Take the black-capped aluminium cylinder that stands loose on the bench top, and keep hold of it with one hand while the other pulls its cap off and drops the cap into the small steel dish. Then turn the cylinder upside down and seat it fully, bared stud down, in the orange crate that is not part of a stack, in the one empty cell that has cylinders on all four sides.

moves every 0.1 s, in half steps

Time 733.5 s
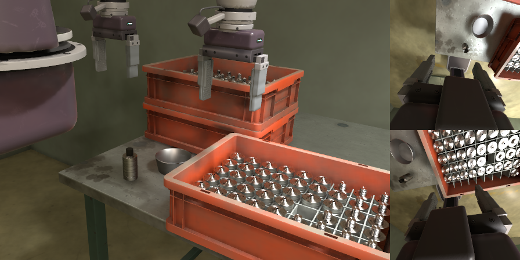C521 R517549409500600500582500443094e493437372 L455549463500600500582500443094e424441426

R499498497 L499498497
L498502495503500499500
L497506490506502496496
L497516481511504489500
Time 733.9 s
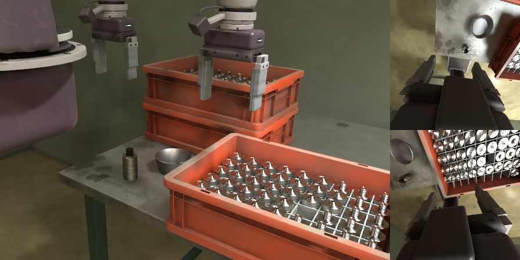C521 R517549409500600499582500443094e493437372 L455550462502600502582500443090e424440425

L496526472518506483491
L496536462526508478500
R498498499 L494544457531510476491
L495550455533512472500
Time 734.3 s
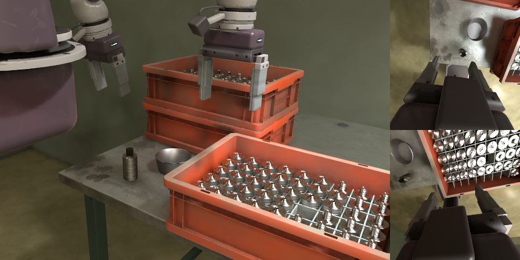C521 R517549408500600500582500443094e493437372 L454559454519596521578498437072e424439422

L497552454534512470496
L499554459534512470500
L501558461532512468500
L504562469532510468500
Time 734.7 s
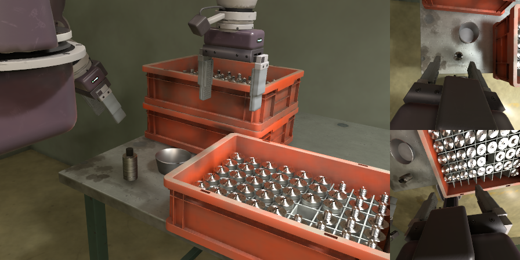C521 R517549409500600500582500443094e493437372 L454572446541582540572498430068e429451422

L506564474534508469500
L507560483531508472500
L506554491528506474500
L505540498521504480500
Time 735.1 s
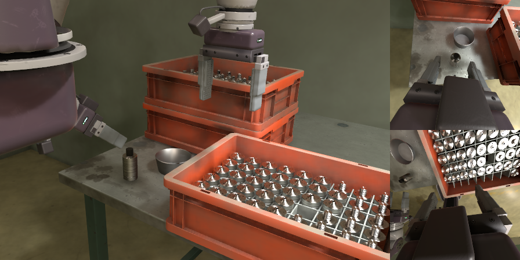C521 R517549409500600500582500443094e493437372 L456584443557563553568500427068e434478424

L504526500514502486500
L502514501507500492500
hold
hold
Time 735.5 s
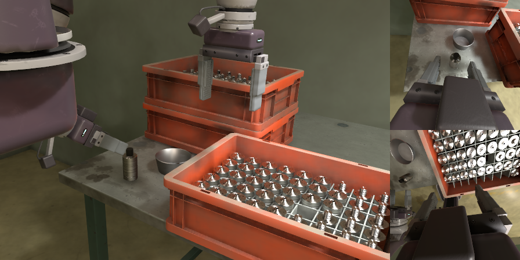C521 R517549409500600500582500443094e493437372 L456587443560558555568500427068e435487424

hold
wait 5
L500504500
L506512502
L512524507
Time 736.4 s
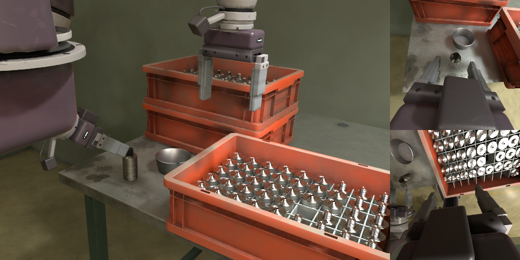C521 R517549409500600500582500443094e493437372 L457589444560558555568500426068e435488424

L519536512
L524548516
L525554519
L521548517
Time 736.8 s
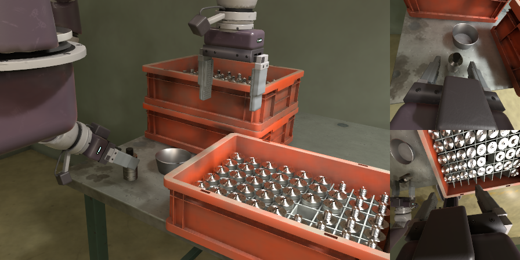C521 R517549409500600500582500443094e493437372 L463599448560557556568500427068e436497423

L517540516
L511526509
L505514504
L502504501
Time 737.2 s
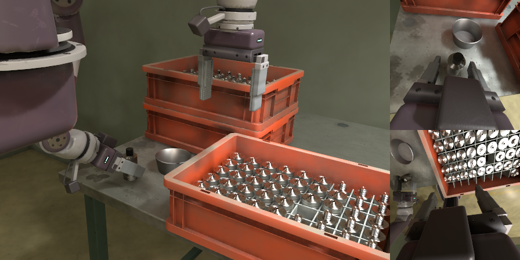C521 R517549409500600500582500443094e493437372 L465605450560558556568500427068e436502423

L500500500
hold
L498498499500500500460
L498498499501500498460
L498498499501500498460
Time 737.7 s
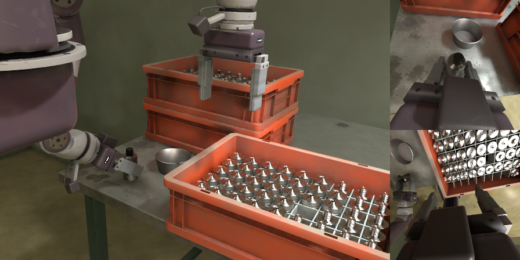C521 R517549409500600500582500443094e493437372 L465605450560557556568500427036e435503423

L498498499500500500464
hold
hold
R489500506 L498490499
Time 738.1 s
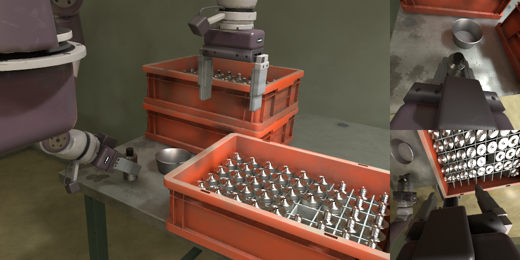C521 R517549409500600500582500443094e493437372 L465605450560557555568500426035e435503423

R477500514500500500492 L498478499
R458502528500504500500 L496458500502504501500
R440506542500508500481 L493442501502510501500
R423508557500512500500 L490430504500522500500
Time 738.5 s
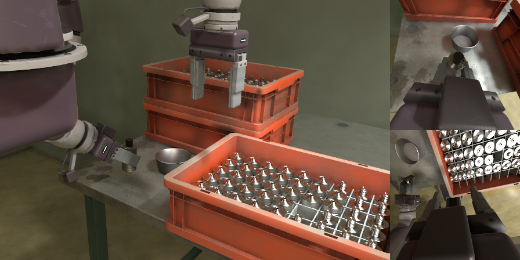C521 R509550415500600499581500441067e489438376 L465597450562558554565501424035e435495425

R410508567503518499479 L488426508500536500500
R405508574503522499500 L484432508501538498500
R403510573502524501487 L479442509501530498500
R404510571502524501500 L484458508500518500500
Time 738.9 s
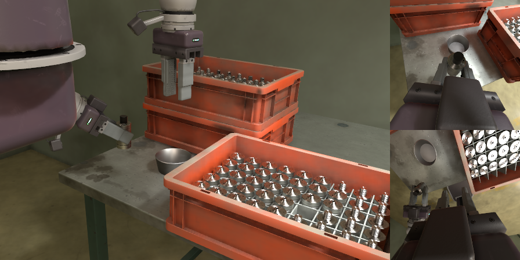C521 R489552430501600499571499430033e477443385 L461583452572558538546501411035e422481436

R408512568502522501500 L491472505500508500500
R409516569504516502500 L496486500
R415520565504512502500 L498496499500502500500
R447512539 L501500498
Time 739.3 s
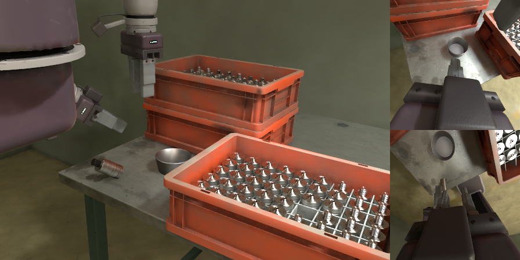C521 R470556444501600500561499421033e466452392 L460580453574558535543500410000e419477437

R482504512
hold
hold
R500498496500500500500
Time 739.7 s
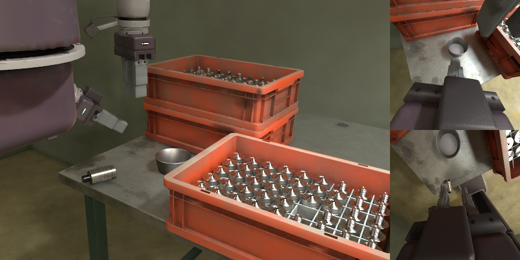C521 R468557446500600500561500421033e465453393 L460580453574558535542500409000e419477437

R499498497
R504498495 L498500499496496498500
R513498488 L497500497488490497510
R531498476 L496504494474478494500
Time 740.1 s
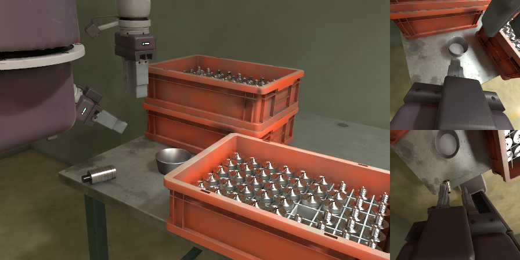C521 R469557445501600500561500421033e465453393 L460580453573558535545496411008e419477437

R547498463 L494508493463466491520
R556498458 L492510493451456487500
R558498457 L490512494444446484519
R547498465 L488514493440442482500
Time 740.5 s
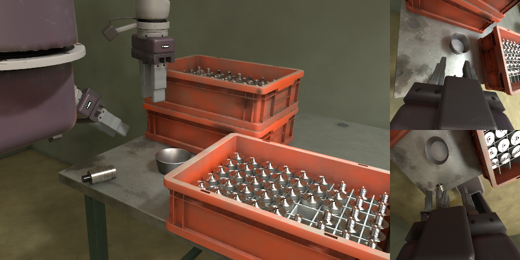C521 R480557437500600500561500421033e472449390 L458583452568564536568464436047e421477437

R531498478 L490514492442440483508
R514498486 L488514493442438483500
L488514493444436484500
L488514493447436483500
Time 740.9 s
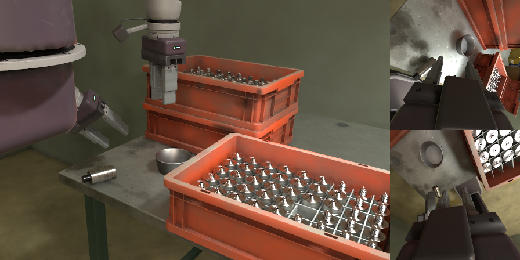C521 R484557435500600500561500421033e474448388 L456586451559572536579439493055e424476435

L489514491447434481500
L488512493449432482500
L488512493450432484500
L489512491453432483500
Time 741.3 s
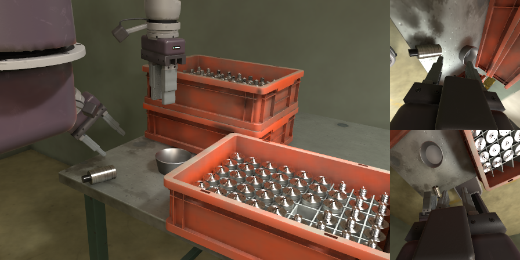C521 R484557435500600500561500421033e474448388 L453590450551578535558438553055e426475434

L489514491455430484500
L488514493455428484500
L489514491457426483500
L489512491459426483500
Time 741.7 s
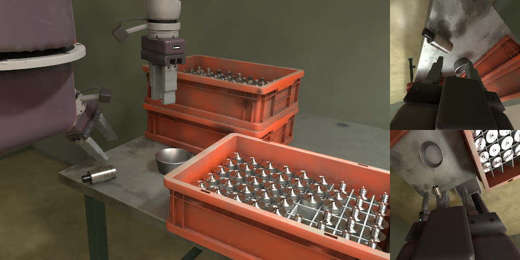C521 R484557435500600500561500421033e474448388 L451593448543584533512458590055e429475433

L488512493460426486500
L488510493464430488500
L490510492470438488500
L492506493478452491500
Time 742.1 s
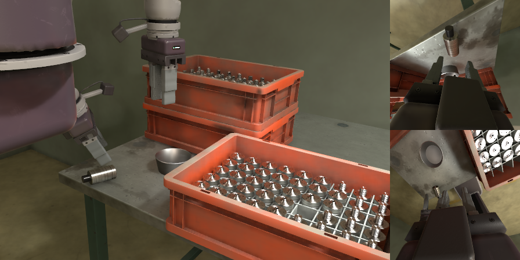C521 R484557435500600500561500421033e474448388 L448596447535589530461484591055e430475433

L495504496485468494500
L497502497493484497500
L499500497
hold
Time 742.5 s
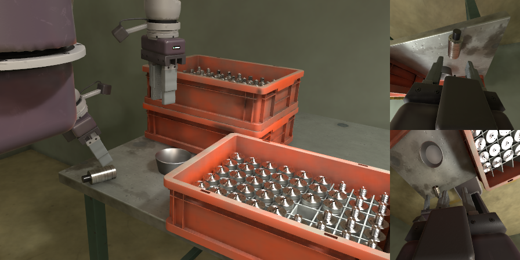C521 R484557435500600500561500421033e474448388 L448597447533590529447492585055e430475433

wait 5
R500498496
hold
hold
L499502497
L499508497500498500500
